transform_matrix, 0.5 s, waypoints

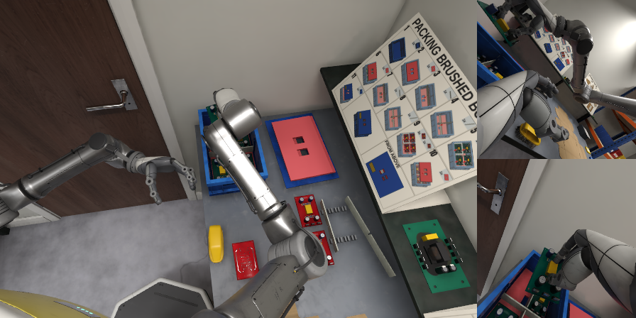R 715 -108 1034, 19 14 -97, 84 49 24, 14, tips 15 29 134, 17 69 135, 7 49 67, -11 47 60. L 439 -54 1028, -73 -68 2, -68 73 -1, 81, tips 11 -2 134, 24 -100 135, 6 -99 135, -11 -100 132. Base. Camera 187 -297 1766, 47 12 -88, 25 -97 0
right matrix: -0.505 0.842 0.192 0.715 0.863 0.485 0.140 -0.108 0.024 0.236 -0.971 1.034; gripper: 0.014; thumb: 0.015 0.029 0.134; index: 0.017 0.069 0.135; middle: 0.007 0.049 0.067; ring: -0.011 0.047 0.060
left matrix: 0.006 -0.678 -0.735 0.439 0.023 0.735 -0.678 -0.054 1.000 -0.013 0.020 1.028; gripper: 0.081; thumb: 0.011 -0.002 0.134; index: 0.024 -0.100 0.135; middle: 0.006 -0.099 0.135; ring: -0.011 -0.100 0.132
base: 0.000 0.000 0.000

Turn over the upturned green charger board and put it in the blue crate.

right matrix: -0.402 0.914 0.048 0.743 0.915 0.403 -0.010 -0.073 -0.029 0.040 -0.999 0.953; gripper: 0.000; thumb: 0.016 0.045 0.130; index: 0.019 0.054 0.130; ring: -0.011 0.047 0.061
left matrix: -0.160 -0.599 -0.784 0.372 -0.115 0.800 -0.588 -0.022 0.980 -0.004 -0.197 0.956
